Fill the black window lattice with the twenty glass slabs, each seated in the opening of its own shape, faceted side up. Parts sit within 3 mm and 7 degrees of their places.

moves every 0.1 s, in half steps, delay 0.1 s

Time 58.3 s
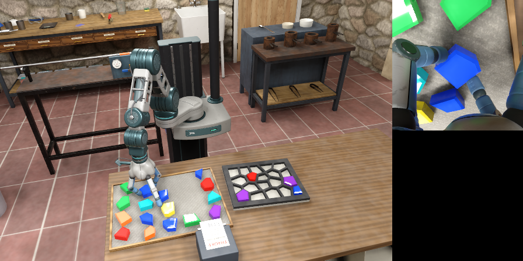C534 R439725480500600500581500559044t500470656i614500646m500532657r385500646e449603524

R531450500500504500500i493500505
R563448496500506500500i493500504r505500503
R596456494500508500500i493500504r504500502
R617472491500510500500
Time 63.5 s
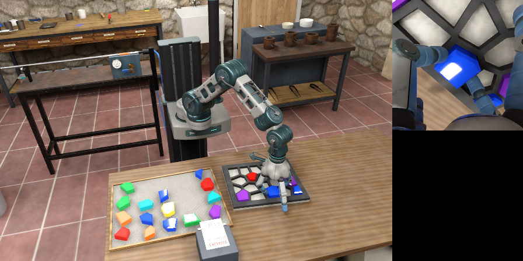C534 R569724472500600500597500523044t500469656i599500655m500532657r400500655e529615514

hold
Rt500513495i499500500m500476489
Rt500504499m500493498
Rt500499500i501500500m500501500
Rt500497500i501500500m500504500
Rt500497499m500505500
hold
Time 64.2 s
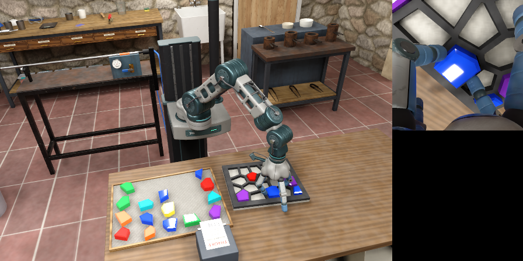C534 R569724472500600500597500523047t500467657i598500655m500533657r400500655e529615514

Rt500498500
Rt500498501i512500493r489500493
R500498500t500498501i515500491m500501500r483500489
R500490500i516500490r482500488
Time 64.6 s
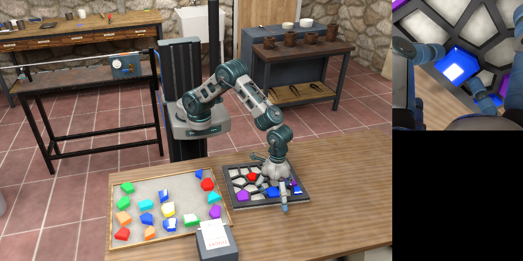C534 R569724472500600500597500523054t500464657i600500655m500537657r398500654e529615514

R498480500t500499500i514500490r487500490
R498470500t500499500i511500491r491500493
R498470500i508500493
R500480500r496500497
